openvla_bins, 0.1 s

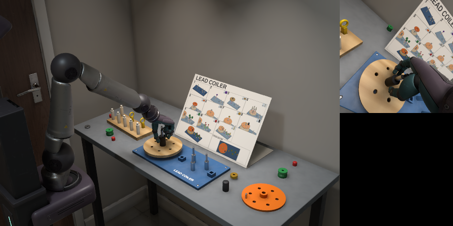R -31 106 1739, 6 90 43, 71 -34 61, 37, tips 15 21 124, 24 73 125, 7 73 125, -10 40 61, -22 40 56. Base. Camera 1733, -5 -90 -44

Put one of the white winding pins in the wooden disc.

128 121 125 128 130 129 95 128 129 128 128 128 128 128 127 128 128 128 130 128 128 128 128 128 128
